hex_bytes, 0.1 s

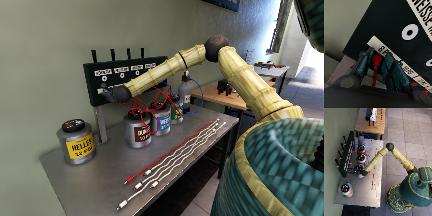R -328 295 903, -60 24 76, 64 -43 64, 32. Base. Camera 638, 0 39 92, 100 0 0

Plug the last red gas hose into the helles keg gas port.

81C80477A800800800B73800800800
